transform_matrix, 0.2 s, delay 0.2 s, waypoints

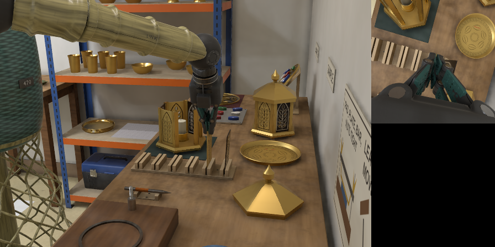R 782 58 147, -6 37 -93, 99 14 -1, 2. Base. Camera 1130 -951 502, -37 88 -31, 93 38 -2
matrix: -0.126 0.990 -0.058 0.782 0.918 0.138 0.372 0.058 0.376 -0.007 -0.927 0.147; gripper: 0.002
base: 0.000 0.000 0.000

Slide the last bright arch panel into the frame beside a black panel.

matrix: -0.136 0.989 -0.058 0.778 0.913 0.147 0.380 0.062 0.385 -0.001 -0.923 0.230; gripper: 0.000
base: 0.001 0.000 0.000
